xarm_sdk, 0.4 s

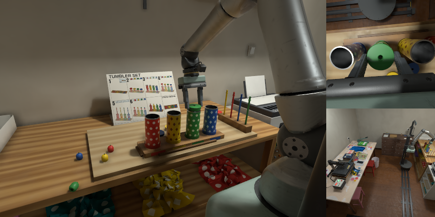R 460 18 184, -25 0 -97, 0 100 0, 57. Base. Camera -148 447 419, 86 -40 -33, -42 -91 1
arm.set_servo_cartesian([460.0, 17.7, 184.1, 179.9, -14.8, 180.0])
arm.set_gripper_position(440)
base.move(0.0, 0.0, 0.0)

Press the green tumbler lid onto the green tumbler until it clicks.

arm.set_servo_cartesian([460.0, 17.7, 180.1, 179.9, -14.7, 180.0])
arm.set_gripper_position(364)
base.move(0.0, 0.1, 0.0)
